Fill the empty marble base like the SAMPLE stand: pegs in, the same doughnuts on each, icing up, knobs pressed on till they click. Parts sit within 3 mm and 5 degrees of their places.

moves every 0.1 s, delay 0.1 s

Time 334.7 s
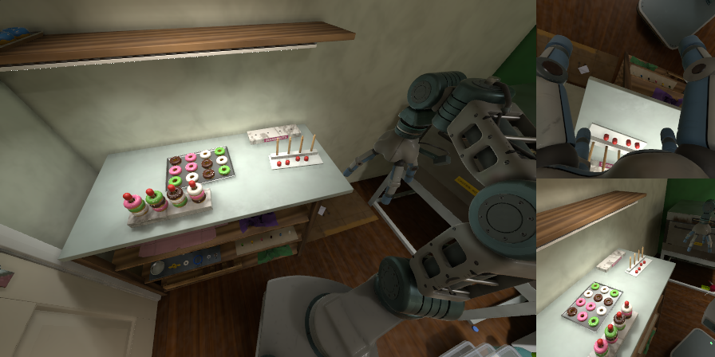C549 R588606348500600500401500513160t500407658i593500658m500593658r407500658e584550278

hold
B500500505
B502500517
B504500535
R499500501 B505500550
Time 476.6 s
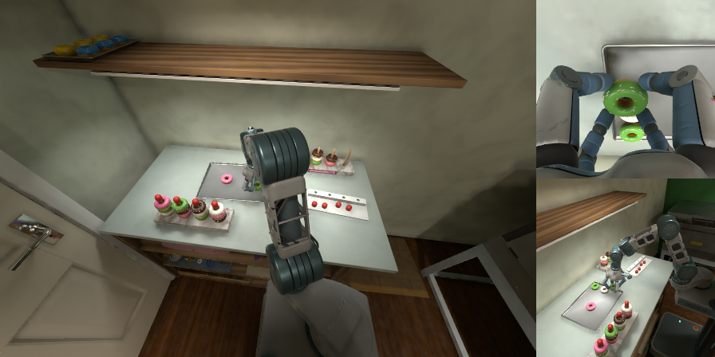C549 R490660384502599514435491575050t500465657i536500657m500535657r464500657e506558316

R549492500
R550498489e519492489
R551500487500501499500e518493488
R551499491
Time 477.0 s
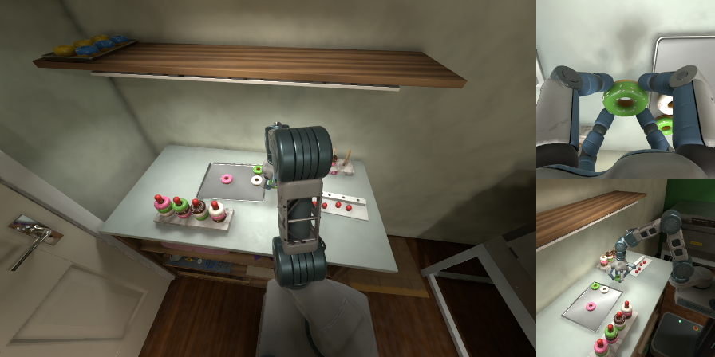C549 R511657383502599514435491576050t500465657i535500656m500534657r464500656e515555314

R551496502
R550490512499501500500
R547486520
R545484525500501499500
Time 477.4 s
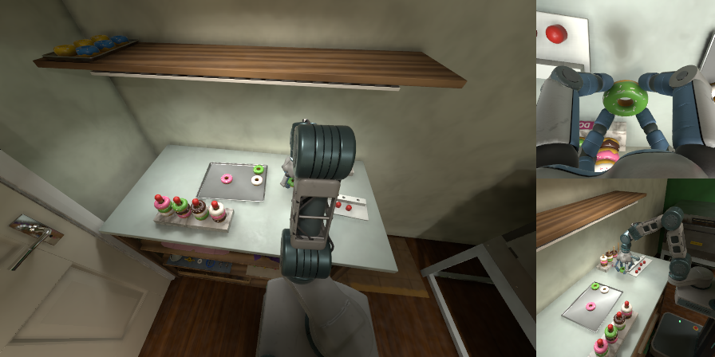C549 R533654386503599513436492577049t500466657i535500656m500534657r465500656e525553314

R543483528
R541483530500501500500
R540483531500501500500
R539483532
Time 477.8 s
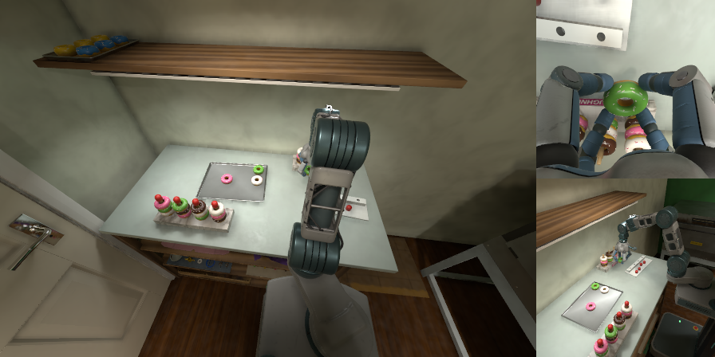C549 R551647398503599513437492577049t500466657i535500656m500534657r465500656e534556322

R538483533501501500500
R538483534
R538484535
R537485535501501500500
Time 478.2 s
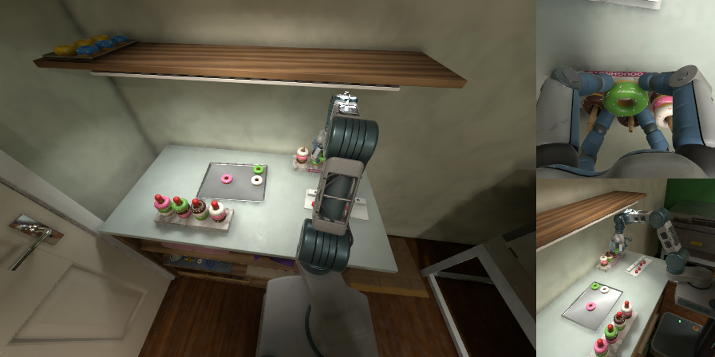C549 R567640412503599513438492578049t500466657i535500656m500534657r465500656e545561333

R534487534
R531490530
R523497523
R515502516
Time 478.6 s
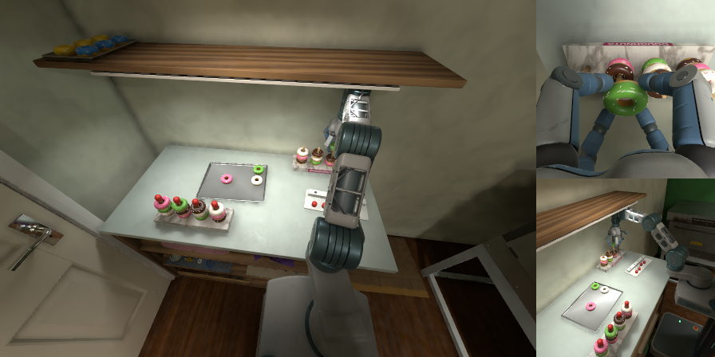C549 R581635425503599513439492579049t500466657i535500656m500534657r465500656e558573346

R506503508
R502501503
R500499500501501500500
R500499500
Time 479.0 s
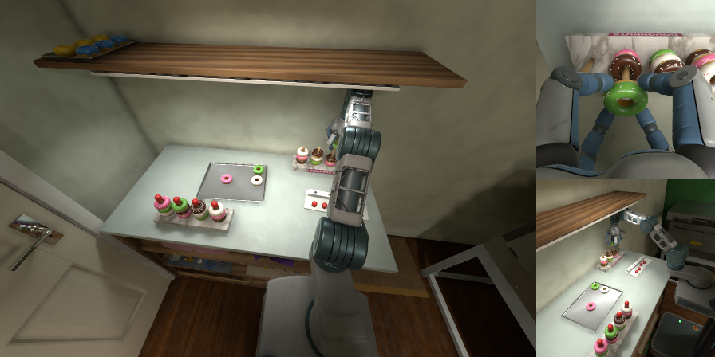C549 R584636428503599513438492578049t500466657i535500656m500534657r465500656e562579351

hold
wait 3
R499500500i493499498m500494498r506499498
Ri493499498r506499498
Ri493499498r506499498
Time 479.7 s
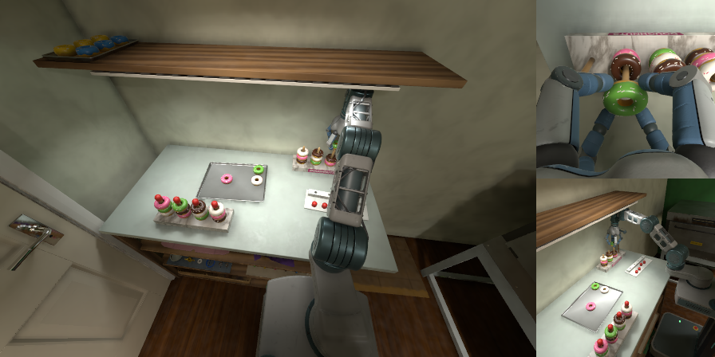C549 R584636428504599514439491579049t500466657i535500656m500534657r465500656e562578350

Ri494499498r506499498
Ri494499498r506499498
R500505500i494499498r506499498
R501514499i494499498r506499498
R501522499500500501500i494499498r506499498
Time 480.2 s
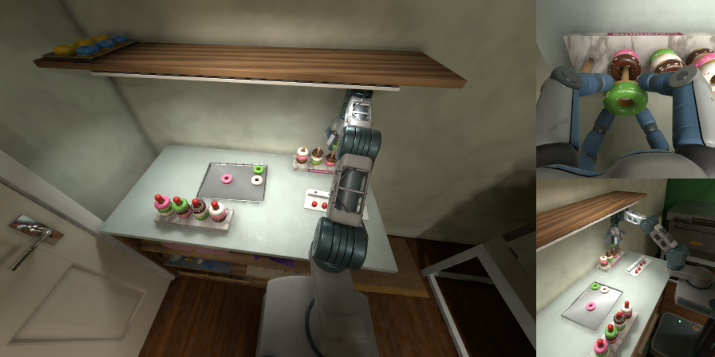C549 R584638428504599514439491579049t500466657i535500656m500534657r465500656e561578350

R500528499i494499498r506499498
R501528499t500504498i494499498r506499498
R500523500i494499499r506499499
R500514500i493499499r506499499
